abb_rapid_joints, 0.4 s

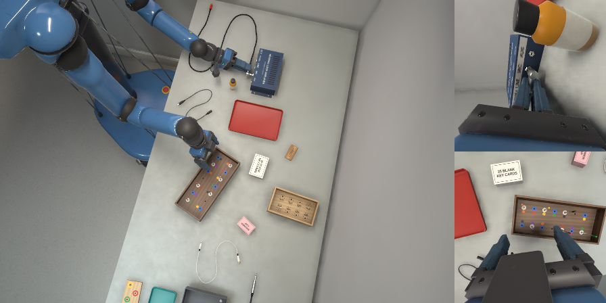R joints 11 9 117 0 -107 -11, 521 -300 132, 33 -6 -94, -1 -100 6, 94. L joints -20 -12 97 -53 -27 148, 547 135 28, 93 5 -35, -35 -2 -94, 11. Torso joints 670. Base. Camera 674 -611 1501, -7 24 -97, 96 29 0
T_ROB_R: MoveAbsJ [10.8,9.5,117.3,0.1,-107.3,-10.7], vmax, fine, tool0;
T_ROB_R: g_MoveTo 94.0;
T_ROB_L: MoveAbsJ [-19.5,-12.1,97.2,-52.5,-26.9,148.0], vmax, fine, tool0;
T_ROB_L: g_MoveTo 11.3;
Set_torso [670.2];
Set_base [0.0,0.0,0.0];

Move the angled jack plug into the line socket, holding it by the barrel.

T_ROB_R: MoveAbsJ [10.9,9.5,117.2,0.1,-107.1,-10.7], vmax, fine, tool0;
T_ROB_L: MoveAbsJ [-21.8,-15.6,99.8,-55.8,-28.5,151.5], vmax, fine, tool0;
T_ROB_L: g_MoveTo 0.1;
Set_base [-0.6,0.1,0.1];
